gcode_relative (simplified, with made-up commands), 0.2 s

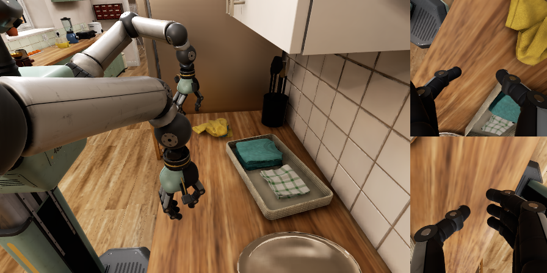R 459 -143 1057, 0 0 -100, -94 -33 0, 23, tips 0 -21 145, 23 19 147, 0 19 146, -23 19 146. L 466 334 1100, -1 0 -100, 83 55 -1, 48, tips 0 34 145, 23 -101 130, 0 -32 147, -23 -101 131. Base. Camera 524 -529 1524, 0 84 -55, 100 -3 -4

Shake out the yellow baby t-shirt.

T1 G91 G1 X0.0 Y0.0 Z0.0 A0.0 B0.0 C0.0 S23.0
T2 G91 G1 X0.6 Y2.9 Z-2.0 A0.0 B0.1 C2.5 S48.0
